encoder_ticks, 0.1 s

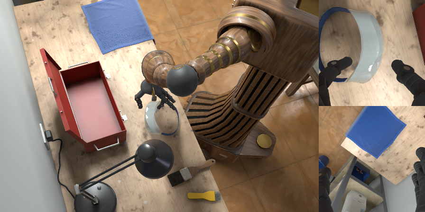R joints 112 -21 5 9 -115 -66, 666 21 1394, 0 0 -100, 0 100 0, 126, tips 0 -75 145, 23 74 147, 0 74 147, -23 74 147. L joints -41 115 130 -109 65 83, 314 458 983, -15 32 -94, 90 43 0, 62, tips 0 41 145, 23 -103 129, 0 -39 147, -23 -103 129. Torso joints 845. Camera 102 1158 2409, 11 -45 -89, -91 -41 9
3317,1805,2109,2145,736,1293,126,0,-75,145,23,74,147,0,74,147,-23,74,147,1576,3356,3531,812,2790,2998,62,0,41,145,23,-103,129,0,-39,147,-23,-103,129,845

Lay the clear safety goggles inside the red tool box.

3301,1806,2136,2140,723,1294,126,0,-75,145,23,74,147,0,74,147,-23,74,147,1537,3316,3505,761,2779,2990,62,0,41,145,23,-103,129,0,-39,147,-23,-103,129,845
